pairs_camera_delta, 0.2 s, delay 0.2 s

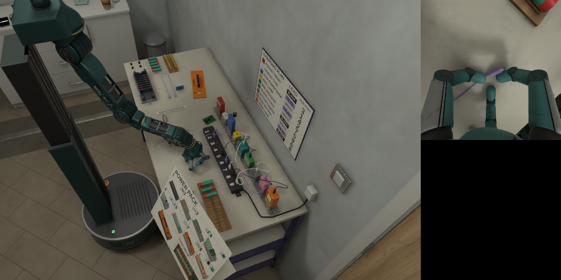R -89 137 1571, -3 76 65, -93 21 -30, 21, tips 0 -18 135, 17 10 136, -17 10 136. Base. Camera 1298, 1 -64 -77

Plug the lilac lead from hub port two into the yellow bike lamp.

position x=+2 y=+3 z=+3 rotation rx=+0.0 ry=-0.1 rz=+0.1 grip=+2 thumb thumb_x=+0 thumb_y=-3 thumb_z=+3 index index_x=+1 index_y=+0 index_z=+0 middle middle_x=+0 middle_y=+0 middle_z=+0 | base forward=+0 left=+0 turn_left=+0.0
